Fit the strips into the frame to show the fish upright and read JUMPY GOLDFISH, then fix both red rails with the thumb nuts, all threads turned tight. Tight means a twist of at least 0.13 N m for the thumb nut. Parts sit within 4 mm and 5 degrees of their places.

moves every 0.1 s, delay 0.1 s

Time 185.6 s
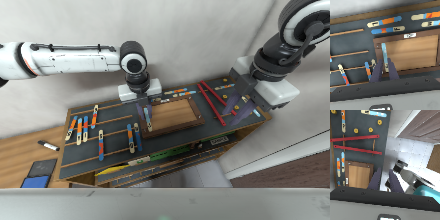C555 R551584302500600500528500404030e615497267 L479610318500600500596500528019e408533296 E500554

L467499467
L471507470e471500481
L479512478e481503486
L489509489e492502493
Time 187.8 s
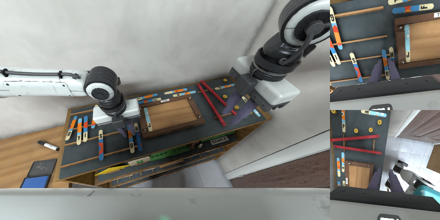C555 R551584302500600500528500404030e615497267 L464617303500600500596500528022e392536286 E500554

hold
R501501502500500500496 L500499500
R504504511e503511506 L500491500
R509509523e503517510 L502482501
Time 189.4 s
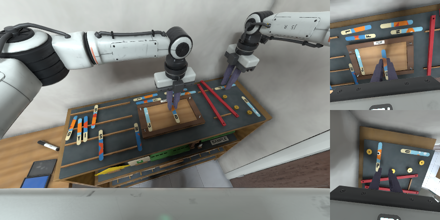C555 R576609367500600499528499404026e590527297 L511608331500600499596501528014e444535303 E500554

R504511514 L510509508
L503503503
hold
R500499501
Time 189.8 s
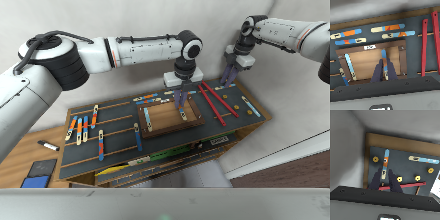C555 R578613372500600499528499404026e586531299 L516611334500600500596500528014e448536303 E500554

hold
hold
hold
R500504501
R500508501
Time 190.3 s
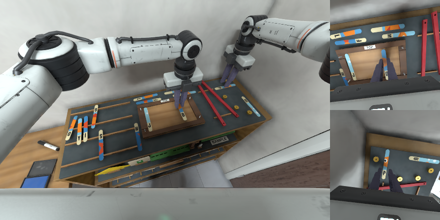C555 R578613372500600500528500404026e586531299 L516611335500600500596500528014e448536303 E500554

R499509500
R500509500
R500507500
R500504501
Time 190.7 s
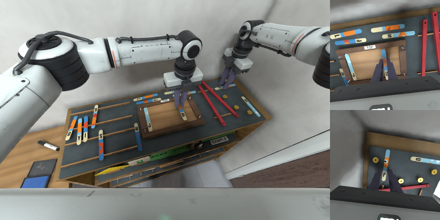C555 R578617372500600500528500404026e585533299 L515611335500600500596500528014e448536303 E500554

hold
hold
hold
R500502500
R500503500
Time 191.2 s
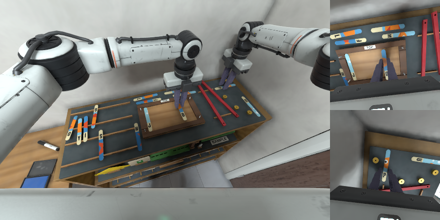C555 R578617372500600500528500404026e585533300 L515611335500600500596500528014e448536303 E500554

R500504500
R500505500
R500505500
R500505500
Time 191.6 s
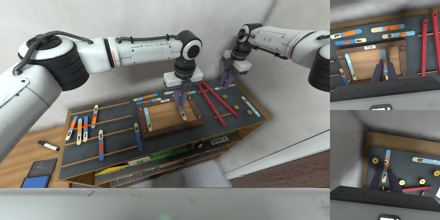C555 R578619373500600500528500404025e585534300 L516611335500600500596500528014e448536303 E500554

R500501500
hold
hold
hold
hold
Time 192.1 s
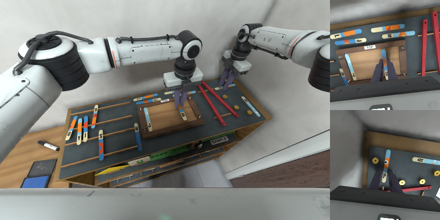C555 R578619373500600500528500404025e585534300 L516611335500600500596500528014e448536303 E500554

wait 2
L500504501
L501508502
L501510501
L500509500
L500507500
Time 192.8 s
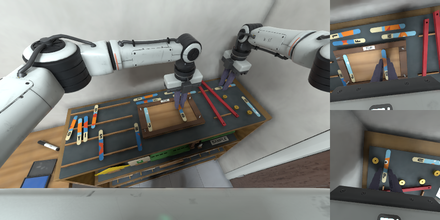C555 R578619373500600500528500404026e585534300 L516614335500600500596500528014e448539303 E500554

L500505500
R500501499
R500501499500501500474 L500501500500500500510
L500500501500500500505
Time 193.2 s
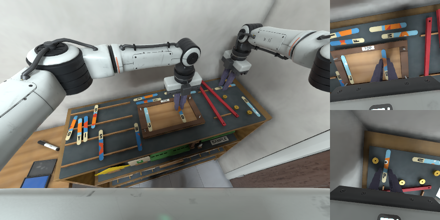C555 R578619372500600500528500404025e585534300 L516616335500600500596500528014e449539302 E500554

hold
L500500500
hold
hold
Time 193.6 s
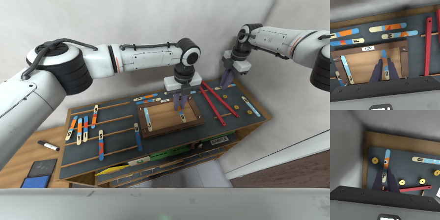C555 R578619372500600500527500404014e585534300 L516616335500600500596500528019e449539303 E500554

R500500500 L500499500
R500492500 L500490500
R498482499500499500500 L498482500500500500505
R491475495500495500500 L488482497
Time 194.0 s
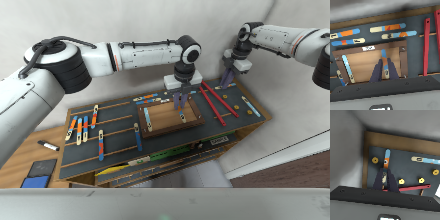C555 R578616372500600500528500404014e586533299 L516613335500600500596500528019e448538302 E500554

R482475489500490500500 L476486493499500500500
R471483482500485500500 L461491489498501500500e458491501
R464492477500481500500 L450495486498501500500
R458497474499478500500 L444497484498501500500
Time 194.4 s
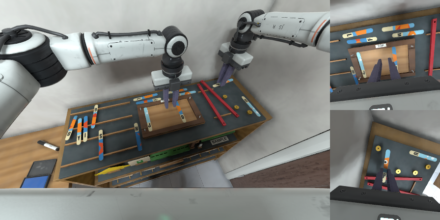C555 R566607365501600501548500412014e592522296 L499607331500600499596500527024e430533303 E500554

R456497472499476501500 L441497483497501500500
R455497472499476501500e498487498 L439498483497502500500
R456498472499477501500 L439499482497502500500
R455499472500476500500 L440500482497501500500
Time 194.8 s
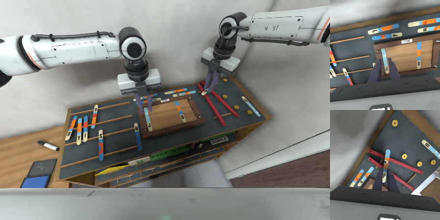C555 R546607352500600500576500435014e591518296 L473606323501600496597500525024e404534295 E500554

R455500472500476500500 L440500483497501500500e450498469
R456500472499477500500 L440500483497502500500e453498465
R456500473499477501500 L440501483e457500461
R456501473500476501500 L440502483498501500500e461501458
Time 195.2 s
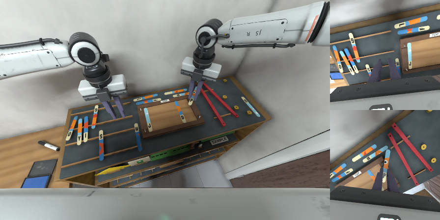C555 R529607341500600500593500463014e586516297 L450607316502600493597499523024e388534283 E500554

R456501473500476500500 L440502484498501500500e466500457
R455502472500476500500 L440503483497502500500e471501456
R456504472500477500500 L441503483e476501457
R460504475500479500500 L446503485498501501500e482500461
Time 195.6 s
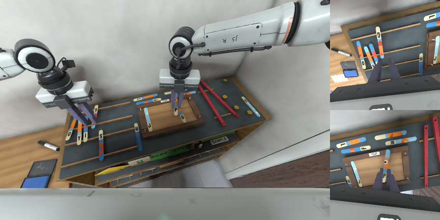C555 R507608328500600501600500503014e573516300 L420607308503599490598499521024e369534258 E500554

R466504479499482501500 L453504487498501501500
R474507483499486501500 L464510490
R481509488500490500500 L475513493
R490506494500495500500 L487509497
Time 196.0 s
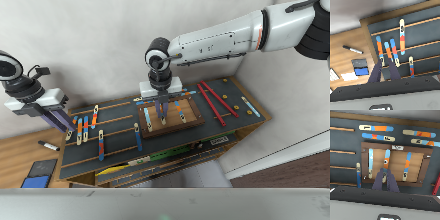C555 R496610320500600500597500524014e565518302 L405611303503599488598500520024e366534248 E500554

hold
L500500500
hold
hold
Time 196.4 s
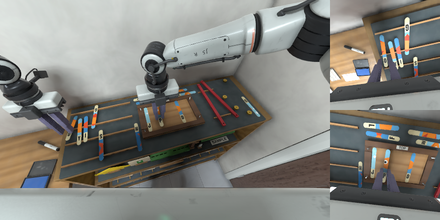C555 R494611319500600500596500527014e563519302 L403612303502599488598500520024e365535246 E500554

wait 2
R500504500500499500500 L500503500499501500500
R500508501 L500507499
R500510501 L500509499
R500509500 L500508500
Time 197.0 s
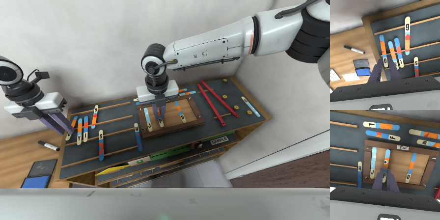C555 R494613320500600500596500527014e562520302 L403614302502599487598500519024e365535246 E500554

R500507500 L500506500
R500505500 L500504500
hold
R500501500500500500510 L500501500500500499476
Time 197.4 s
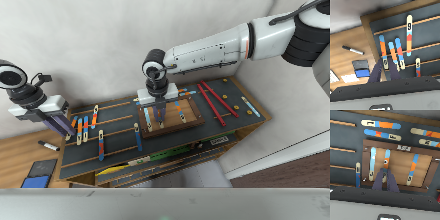C555 R494616320500600500596500527014e562522303 L403616302502599487598500519024e365536247 E500554

R501500500500500500505
hold
hold
R500499500 L501498500
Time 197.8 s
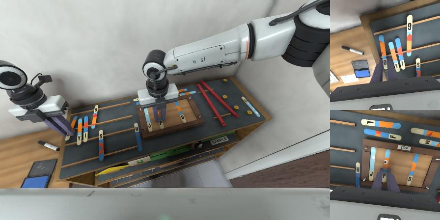C555 R494616320500600500596500527024e562522303 L403617302503599487598500519014e365536246 E500554

R500491500 L500490500
R500482501500501500507 L502482500
R504481505500505500500 L513481502501500501500
R510486510500511500500 L526485504501499501500
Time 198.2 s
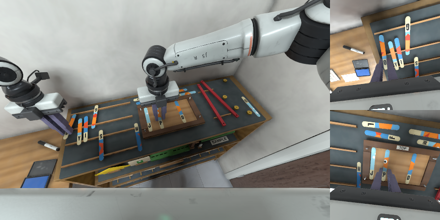C555 R494612320500600500596500527019e563520302 L403613302503599488598499519014e365535246 E500554

R517492517500518500500 L542490507501499500500
R521495522500523500500e511495498 L554494510501499500500e515497537
R523497524500526500500e512494497 L562497510502499500500e521496545
R524497526500527500500 L564497511502498500500e526497547
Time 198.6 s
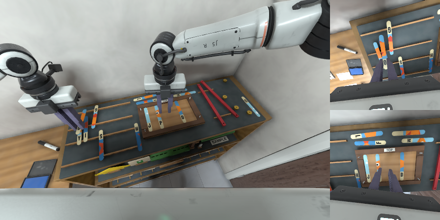C555 R501608327500600500600500502026e568517301 L420608306502599489598500520014e369534257 E500554

R525498526500527500500 L565497511502498500500e531499547
R524498526500527500500 L565498511502498500500e536500546
R525499525500527500500 L565499510503499500500e542501544
R525500525500528500500 L565500511503499499500e546501540
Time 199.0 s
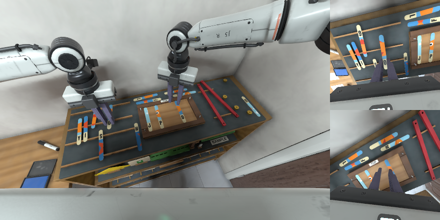C555 R512606338500600500592500461026e572516300 L449606310501600492597501523014e383533279 E500554

R524501525500528500500 L565501511502499499500e550501536
R524502526501527500500 L565501511502498500500e554500532
R525502526501527500500 L566502511503498500500e557501527
R524502525500527500500 L565503511e558502521
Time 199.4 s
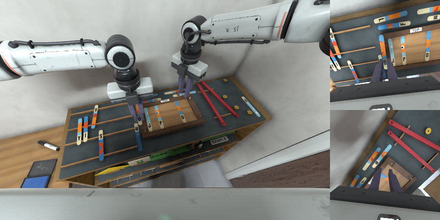C555 R523607349500600500567500426026e575518300 L478607315500600495597501525014e407533296 E500554

R522503523500524499500 L559504510502499499500e554501515
R519506520500521499500 L551505509503499499500e548502509
R514511516501516500500 L539507507
R510514511501511500500 L527510505
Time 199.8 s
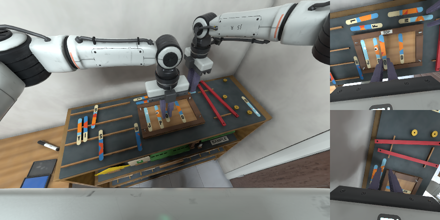C555 R533609361500600500532500405026e574522301 L506608320500600499596500527014e435534303 E500554

R505510506500506500500 L513507503501499500500
hold
R500500500 L500500501
hold
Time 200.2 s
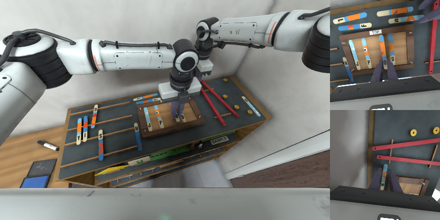C555 R535612363500600499525500403026e574524302 L511610321500600500596500528014e439535303 E500554

hold
hold
R500500500
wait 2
R500505500 L499504500
R501510500 L499508499
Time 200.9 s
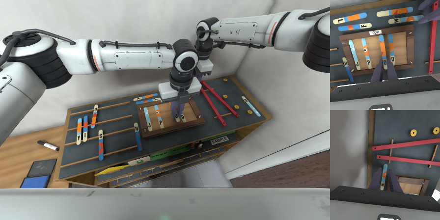C555 R535612363500600500525500403026e574524302 L511610321500600500596500528014e439535303 E500554

R501513500 L499510499
R500511500 L500509500
R499509500 L500507500
R500506500 L500504500
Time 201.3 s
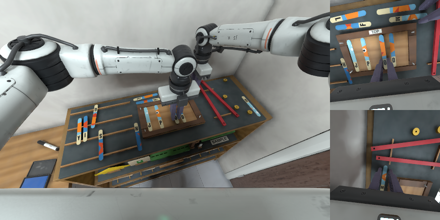C555 R535617363500600500525500403026e573527302 L511614321500600500596500528014e439537303 E500554

R500503500 L500502500
R500501500501500500474 L500501500500500500510
L500501500500500500505
hold
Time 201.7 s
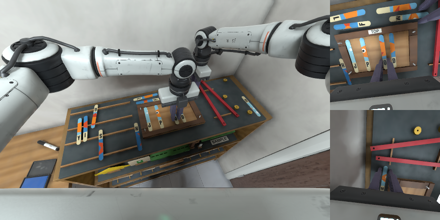C555 R535618363500600501525501403026e574527302 L511615321500600500596500528014e439538303 E500554

hold
hold
hold
R500500500 L500498500
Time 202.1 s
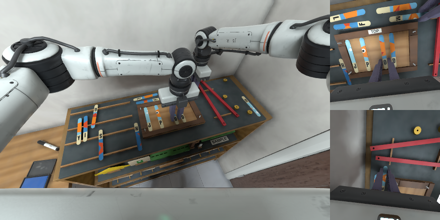C555 R535618363500600500525500403014e574527302 L511616321500600500596500528019e439538303 E500554

R500492500 L500490500
R499482500500499500500 L498482500500500500481
R494475496500495500500 L489481498
R488475492500489500500 L476486497
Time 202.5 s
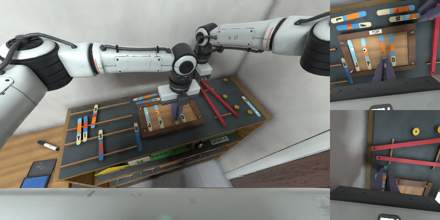C555 R535615363500600501525501403014e574525302 L511611321500600500596500528000e438536303 E500554

R481483488499483499500 L461491495500499500500e460492496
R474492485499477500500 L450495493e450494492
R471497483500474500500 L444497492500499500500e445496486
R471497482500473500500 L442498492499499500500e446497482
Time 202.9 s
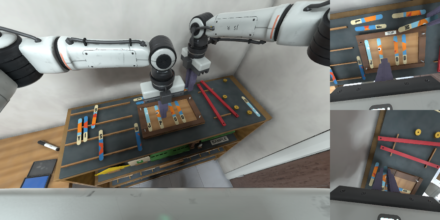C555 R526607357500600500553500415014e572520301 L492607318500600501596499529000e416533299 E500554

R470497482500473500500 L441498492e445497476
R470498482500473500500 L440499491499499501500e448497472
R470500481499473500500 L440499491
R470499482499473500500 L440499492500499501500
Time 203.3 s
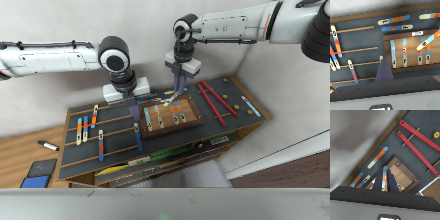C555 R514606350500600501580500440014e569519302 L469606315501600500595499530000e398532291 E500554

R470502482500472500500 L440501492
R470502482500472500500 L440502491499499500500
R470502482500473500500e482501501 L441503491499498501500e466499454
R470503482500474501500e481501501 L442503492
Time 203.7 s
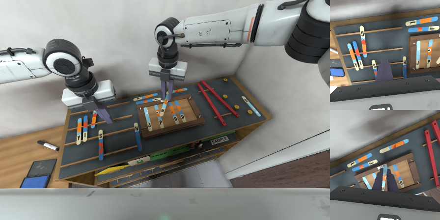C555 R499606341501600500599500484014e560520302 L439606310501600500595499532000e374532267 E500554

R473504484500476501500e483502500 L447503493500499501500
R477505486500479500500 L453505493
R483507489500483500500 L464507495
R488510492500488500500 L475507497
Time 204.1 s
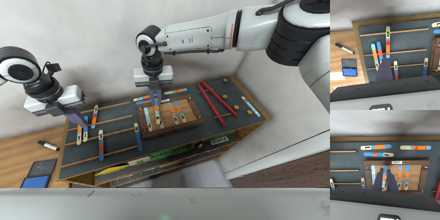C555 R489608334500600500599500516014e554521302 L419608307501600500594499533000e367533253 E500554

R493507496500494500500 L487505498
L496502499
hold
hold
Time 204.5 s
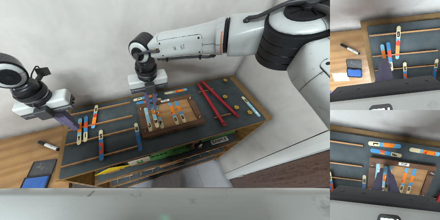C555 R485611332500600501596500527014e551523302 L412610306500600500594500533000e365534248 E500554

hold
hold
hold
R502503501 L500505500500499500500
R503507501 L500511499
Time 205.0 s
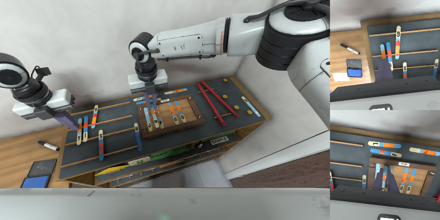C555 R485611332500600500596500527014e551523302 L412610306500600500594500533000e365534248 E500554

R502509501 L500513499
R500508501 L500512500
R500505500 L500510500
R500503500 L500507500
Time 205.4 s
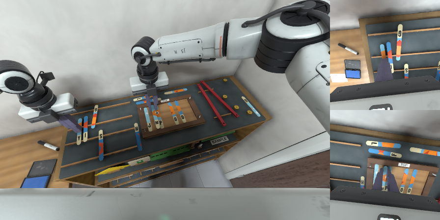C555 R486615333500600500596500527014e551525303 L412616306500600500594500534000e366535248 E500554

R500502500
R500502500500500500510 L500505500
R500501500500500500505
hold
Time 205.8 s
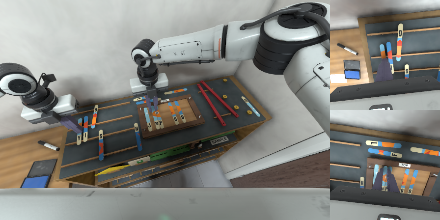C555 R486615333500600501596500527014e551525303 L412616306500600500594500534000e366536249 E500554

hold
hold
hold
R500499501 L499505500
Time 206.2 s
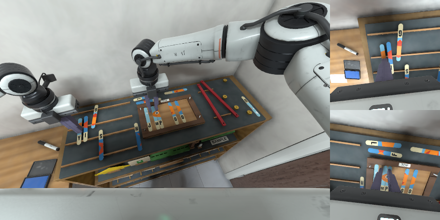C555 R486615333500600501596500527019e551525303 L412616306500600500594500534000e366536249 E500554

R500491501 L497505499
R501484502500500500481 L494505498
R506483510501500500500 L489505496
R513486520502500501500 L487505495
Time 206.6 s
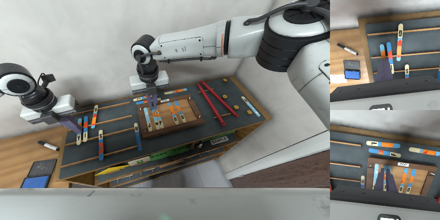C555 R486612333500600501596500527000e552523303 L411616306500600500594500534000e365535248 E500554

R521491531504500501500 L489505496
R528495540506500502500 L491503496
R532498546507501502500 L493495497
R533500547507501502500 L497487498500500500525
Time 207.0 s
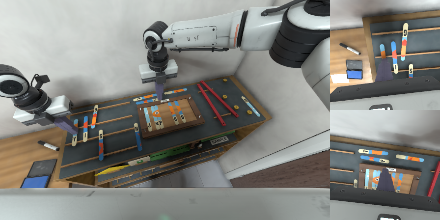C555 R497607348497600508596500527000e561523303 L407616304500600500594500534000e364535243 E500554

R531502543507500501500 L501487499500500500500
R527505537506500501500 L503494498
R520511529505500501500 L503498498
R514516521503501501500 L503498499
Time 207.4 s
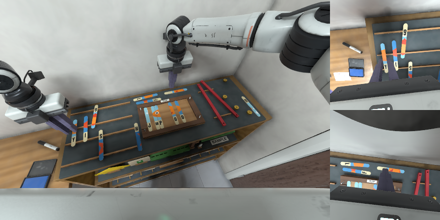C555 R510608366495598517596500526000e566527303 L408612303500600500594500534025e364535243 E500554

R507511511502501500500 L502499499
hold
hold
R500500500
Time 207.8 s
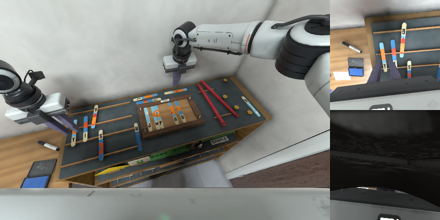C555 R513612370495598519597500526000e565529303 L408612303500600500594500534025e364535243 E500554

hold
hold
hold
R500505499 L498504499
R501510500500499500500e499502500 L497508499
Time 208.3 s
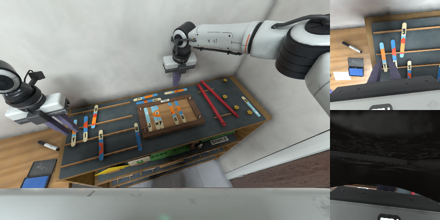C555 R513613370495598519597500526000e565529303 L408612303500600500594500534025e364535243 E500554

R501511500 L497510499500501500500
R500510500 L499509500
R500509500 L500507500
R500506500 L500505500
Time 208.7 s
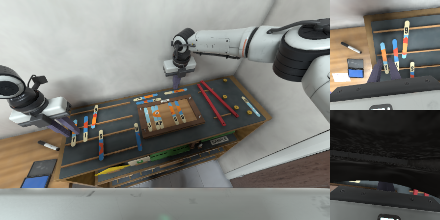C555 R513617370495598519596500526000e565530303 L407616303500600500594500533025e364535243 E500554

R500503500 L500503500
L500501500500500500475
hold
hold
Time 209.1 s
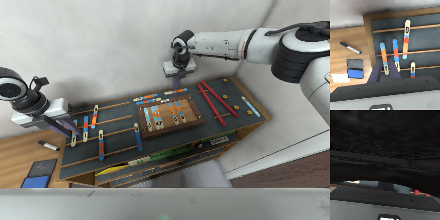C555 R513618370495598519596500527000e565531303 L407617303500600500594500533023e364536243 E500554

hold
L500498500
R500501498 L500490500
R501501495 L502482501
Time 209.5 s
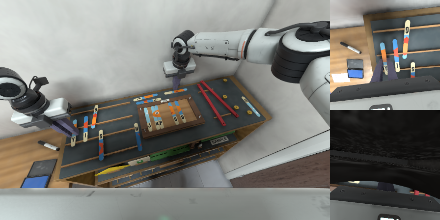C555 R513618370495598519596500527000e565531303 L407616303500600500594500533014e364536243 E500554

R502501491 L510481502
R503501489 L520484504
R504501489 L531489507
R503501490 L540494509500501500500e511495536
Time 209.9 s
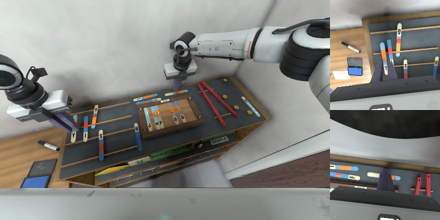C555 R514618366495598520596500527000e569529303 L416608305500600500594500533014e366534249 E500554

R502501493 L545497511e515495541
R501500495 L548497511e520497541
R501492497 L548498511500501499500e524498541
R501482499499502501523 L548498511
